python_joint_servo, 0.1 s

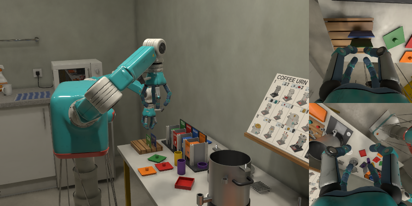R joints 110 99 -69 111 125 -114 -45, 312 -392 478, 0 0 -100, 0 100 0, 60, tips 0 -37 123, 36 0 123, 0 36 123, -36 0 123. L joints 67 75 -73 119 -93 79 26, 387 309 152, -3 0 -100, 84 -55 -2, 24, tips 0 19 123, 19 0 123, 0 -19 123, -19 0 123. Torso joints 453. Base. Camera 105 -1593 784, 16 96 -24, 98 -17 -2
right.servo_j([1.923, 1.721, -1.202, 1.941, 2.177, -1.989, -0.792])
right.gripper.move(0.060)
right.move_thumb(0.000, -0.037, 0.123)
right.move_index(0.036, 0.000, 0.123)
right.move_middle(0.000, 0.036, 0.123)
right.move_ring(-0.036, 0.000, 0.123)
left.servo_j([1.169, 1.302, -1.278, 2.079, -1.623, 1.376, 0.448])
left.gripper.move(0.024)
left.move_thumb(0.000, 0.019, 0.123)
left.move_index(0.019, 0.000, 0.123)
left.move_middle(0.000, -0.019, 0.123)
left.move_ring(-0.019, 0.000, 0.123)
torso.move(0.453)
base.move(0.000, 0.000, 0.000)

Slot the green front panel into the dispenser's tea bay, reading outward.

right.move_thumb(0.000, -0.037, 0.124)
right.move_index(0.037, 0.000, 0.123)
right.move_middle(0.000, 0.037, 0.123)
left.servo_j([1.123, 1.282, -1.301, 2.088, -1.704, 1.332, 0.482])
